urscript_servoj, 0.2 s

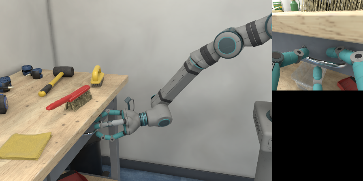R joints 103 27 77 39 133 58 -32, 69 -749 803, 42 -90 -8, -79 -32 -53, 46, tips 0 -32 179, 29 17 179, -29 17 179. Camera 1055 -302 1394, -89 -25 -37, -26 96 -2
servoj([1.8041, 0.4671, 1.3370, 0.6831, 2.3191, 1.0041, -0.5504])
rq_move(191)
set_thumb([0.000, -0.032, 0.179])
set_index([0.029, 0.017, 0.179])
set_middle([-0.029, 0.017, 0.179])

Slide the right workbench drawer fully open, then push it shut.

servoj([1.7970, 0.4821, 1.3263, 0.6712, 2.3242, 0.9935, -0.5477])
rq_move(203)
set_thumb([0.000, -0.027, 0.179])
set_index([0.025, 0.014, 0.179])
set_middle([-0.024, 0.014, 0.179])
